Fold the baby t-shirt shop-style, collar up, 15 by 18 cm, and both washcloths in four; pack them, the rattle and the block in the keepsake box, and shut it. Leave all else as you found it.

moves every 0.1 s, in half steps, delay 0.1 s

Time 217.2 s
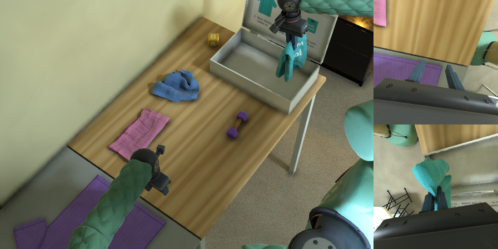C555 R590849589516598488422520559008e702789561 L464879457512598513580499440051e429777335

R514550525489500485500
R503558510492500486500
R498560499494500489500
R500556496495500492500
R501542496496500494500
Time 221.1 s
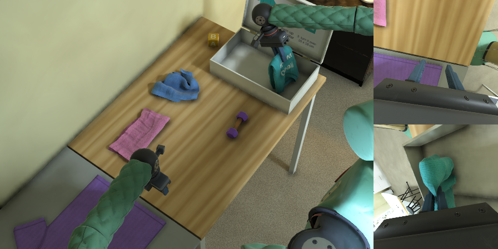C555 R582883602541585468432552552008e671810567 L464879457512598513580498440051e429777335

R473532520498500495500
R474536518496500494500e424516507
R475536516496498494500e422506508
R476536517498500495500e425510505
R478536513498500495500
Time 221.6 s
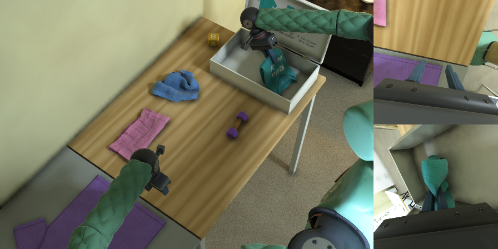C555 R574893607546582465435558549008e657813569 L464879457512598513580498440051e429777335

R480538512498500495500
R482540512498500495500
R485540511498500495500
R484538509
R490528505499498497500
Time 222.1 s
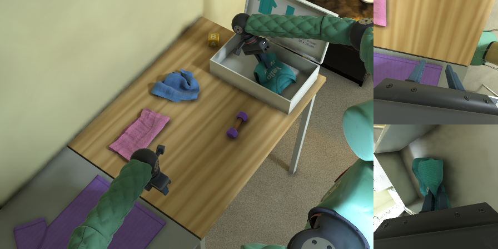C555 R569905611549578463438562548008e644819567 L464879457512598513580498440051e429777335

R495516502
R498504499500500500500
hold
R501496498
hold
